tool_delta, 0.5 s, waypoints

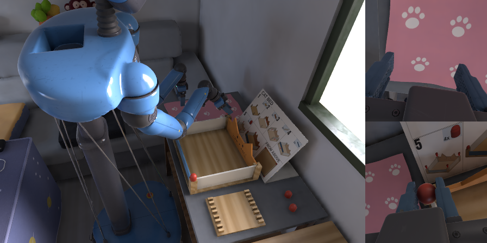R 265 928 1136, 67 74 6, 8 0 -100, 29. L -13 1002 1333, 0 100 0, 25 0 -97, 94. Base. Camera 1082, 0 67 75, 100 0 0

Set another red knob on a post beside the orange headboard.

R496501503500500501472 L500501500 B500500500
